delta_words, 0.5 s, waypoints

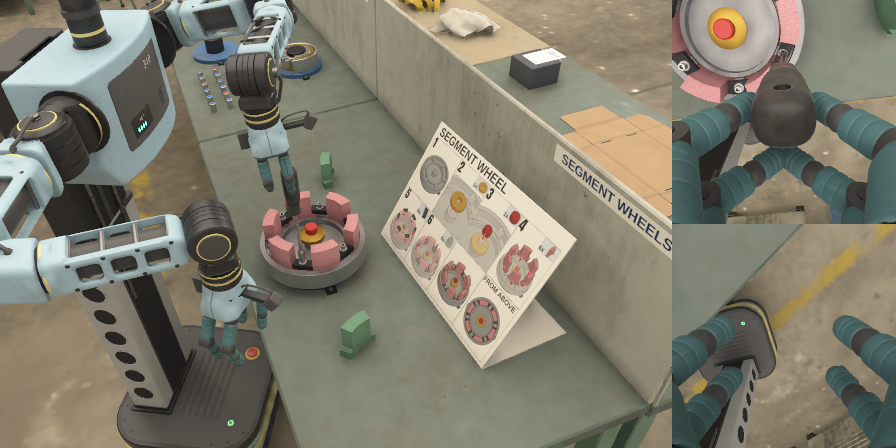R -201 715 570, 1 100 0, -39 0 -92, 58, tips 19 -37 131, 19 37 131, -19 36 131, -19 -36 131. L -149 631 855, 7 100 1, 22 -1 -97, 25, tips 19 20 131, 19 -21 131, -19 -5 126, -19 5 126. Base. Camera 919, -5 65 76, 100 7 0

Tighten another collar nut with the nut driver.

R right 0 close 1t500500500i500500500m500500500r500499500 L right 7 up 4 near 12 ccw 39 close 15t500475489i502537479m500518489r500481488 B500500500
